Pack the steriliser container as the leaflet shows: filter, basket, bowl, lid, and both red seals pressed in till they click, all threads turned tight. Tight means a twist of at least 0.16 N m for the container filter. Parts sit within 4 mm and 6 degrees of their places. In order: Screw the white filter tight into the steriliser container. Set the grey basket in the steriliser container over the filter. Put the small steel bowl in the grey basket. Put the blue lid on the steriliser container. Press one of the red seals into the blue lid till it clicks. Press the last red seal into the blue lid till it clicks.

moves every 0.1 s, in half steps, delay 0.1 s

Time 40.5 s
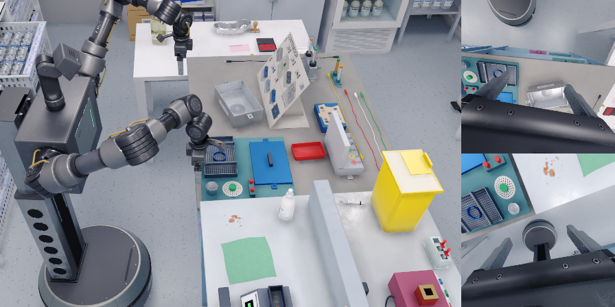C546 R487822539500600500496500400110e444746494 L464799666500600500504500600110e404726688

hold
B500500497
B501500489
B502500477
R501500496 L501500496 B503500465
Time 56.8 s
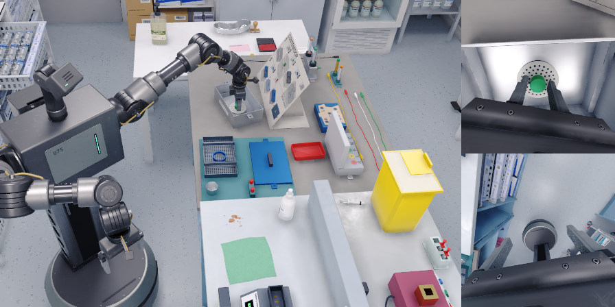C546 R432822446500600500426500433110e371746445 L527879695500600499523499403038e487770656

L500500500502386501500
L500500500500386500500
L500500500500386500500
L500500500500388500500
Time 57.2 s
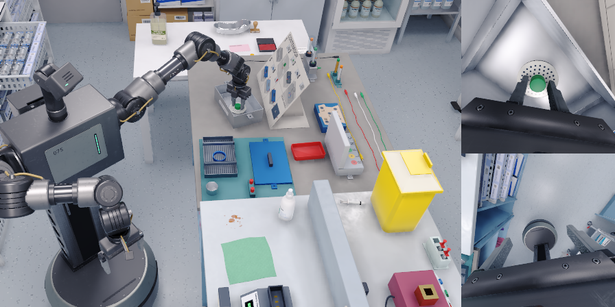C546 R432822445500600500426500433110e371746445 L527879695500600499587499451038e483770660

L500500500500386500500
L498500499500386500500
L498500499500386500500
L499498502500386500500
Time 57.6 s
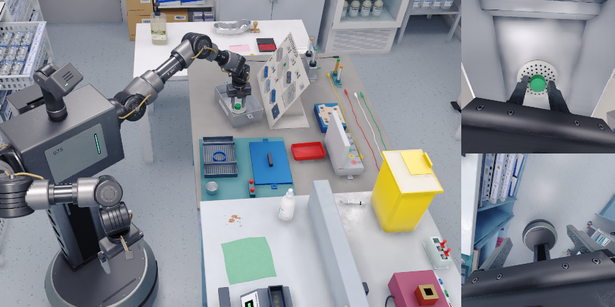C546 R432822446500600500426500433110e371746445 L527879695501600500595499531038e479772664

L500498500499390502500
L500500500499398502500
L501502498500416500500
L500500500500454500500
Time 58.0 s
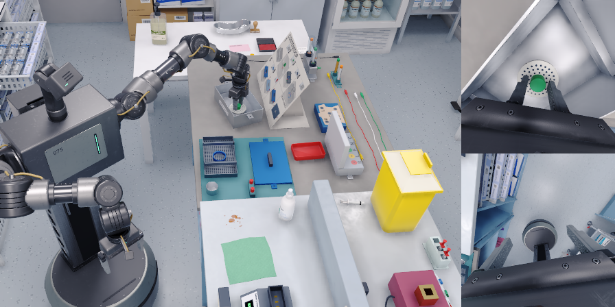C546 R432822446500600500426500433110e371746445 L527879695500600500547500588038e477776667

hold
hold
L498500499500502500462
hold
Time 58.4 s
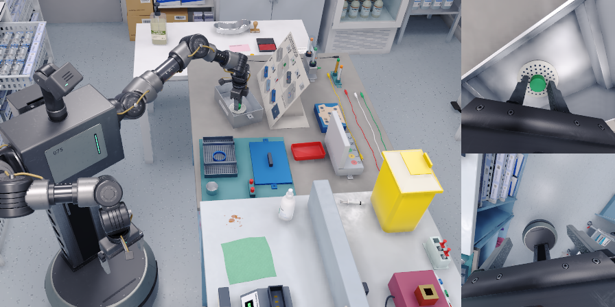C546 R432822446500600500426500433110e371746445 L527879695500600500536500593038e476777668

hold
L500498500
hold
hold
L500498500500516500500
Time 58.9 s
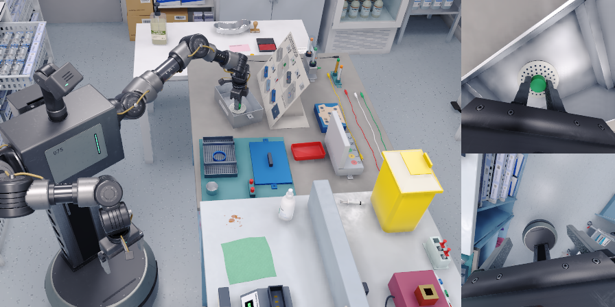C546 R432822446500600500426500433110e371746445 L527879695500600500536500593029e476777668

L500498500500558500500
L500498500500596500500
L500498500500614500500
L500498500501616498500
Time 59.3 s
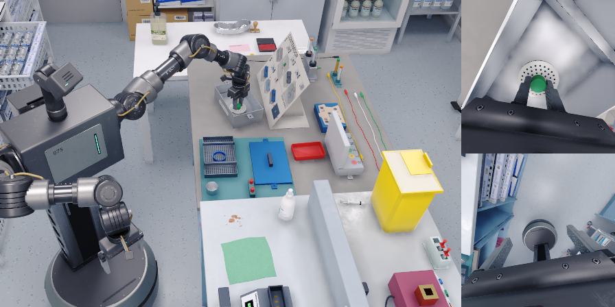C546 R432822446500600500426500433110e371746445 L527879695500600500575500566029e477775667

L500498500501614498500
L500498500500614500500
L500498500500614500500
L500498500501612498500
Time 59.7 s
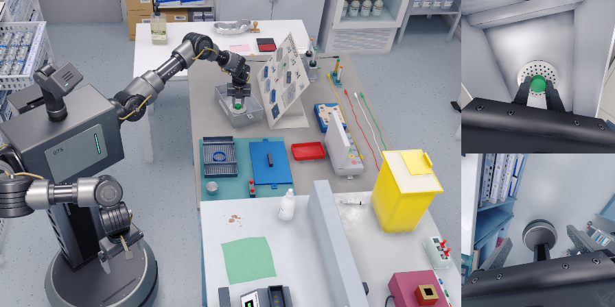C546 R432822446500600500426500433110e371746445 L527879695500600500599500490029e480772663

L500498500501614498500
L500498500500614500500
L500498500500614500500
L500500500500614500500
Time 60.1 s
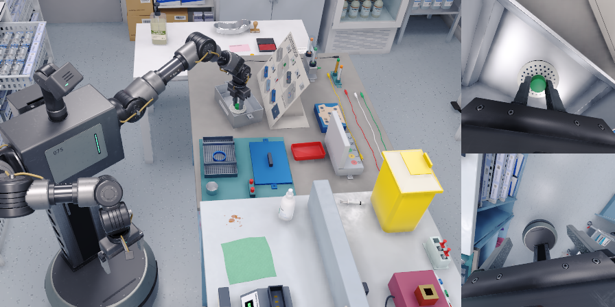C546 R432822446500600500426500433110e371746445 L527879695500600500560500420029e484770659

L500500500500614500500
L500500500500614500500
L500500500500614500500
L500500500500614500500
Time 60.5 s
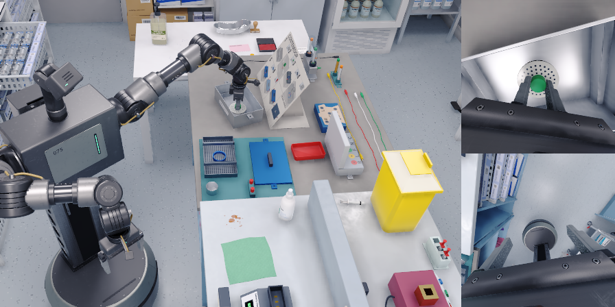C546 R432822446500600500426500433110e371746445 L527879695500600500482500402029e488770655

L500500500500612500500e521512478
L500500500500614500500
L500500500500614500500
L500500500500614500500
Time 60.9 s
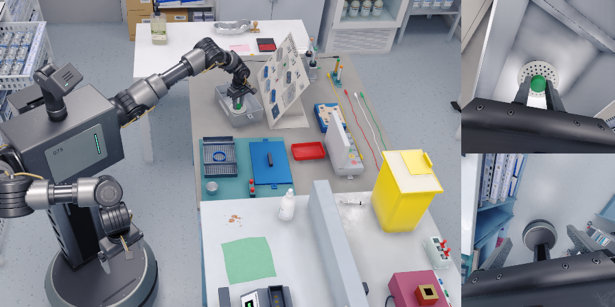C546 R432822446500600500426500433110e371746445 L527879695500600500416500446029e492772651

L500500500500614500500
L500500500500614500500
L500500500500614500500
L500500500500614500500
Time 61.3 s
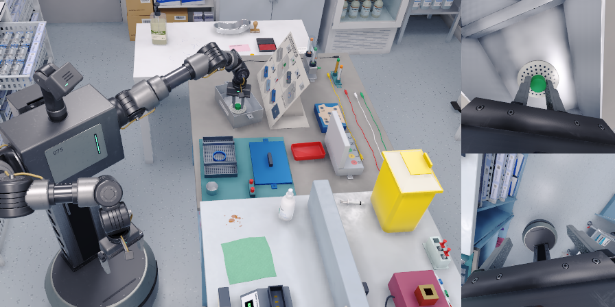C546 R432822446500600500426500433110e371746445 L527879695500600500403500526029e495776648

L500500500500614500500
L500500500500598500500
L500500500500554500500
hold
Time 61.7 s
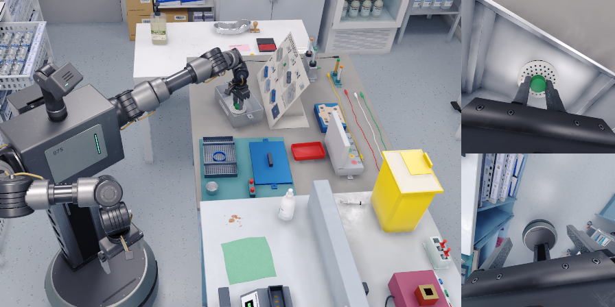C546 R432822446500600500426500433110e371746445 L527879695500600500445500583029e497780646

L500500500500502500500
hold
L500500500500500500510
hold
hold
